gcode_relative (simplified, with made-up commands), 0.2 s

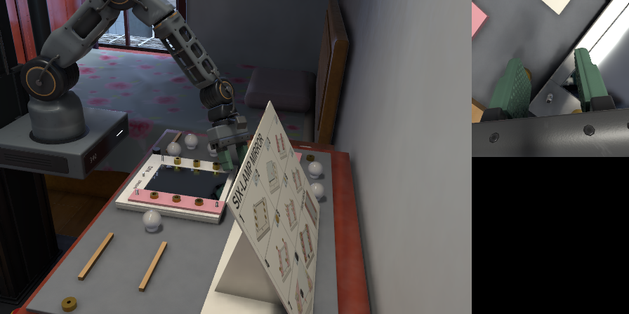R 573 -24 71, 39 -38 -84, -69 -72 1, 45. Base. Camera 716 -966 599, -13 87 -47, 98 18 6

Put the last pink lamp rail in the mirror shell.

G91 G1 X9.6 Y9.9 Z0.3 A-1.1 B-1.5 C17.8 S45.0
